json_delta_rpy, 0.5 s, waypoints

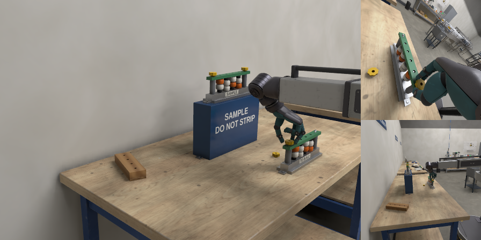R 674 -82 118, 1 -2 -100, -57 -82 1, 26, tips 17 27 121, 24 65 123, 7 72 123, -9 30 74, -18 31 65. Base. Camera -78 921 526, 79 -55 -27, -58 -82 0

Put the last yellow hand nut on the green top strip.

{"arm": {"position": {"x": -4.5, "y": 1.7, "z": 0.7}, "rotation": {"roll": 0.4, "pitch": 0.2, "yaw": -0.2}, "grip": 0.41, "thumb": {"thumb_x": -1.7, "thumb_y": -6.5, "thumb_z": 1.3}, "index": {"index_x": -0.8, "index_y": 9.9, "index_z": -0.2}, "middle": {"middle_x": -0.4, "middle_y": 2.2, "middle_z": -0.4}, "ring": {"ring_x": -0.1, "ring_y": 1.0, "ring_z": 3.8}, "little": {"little_x": -0.4, "little_y": 1.2, "little_z": 5.3}}, "base": {"forward": -0.4, "left": 0.2, "turn_left": 0.0}}
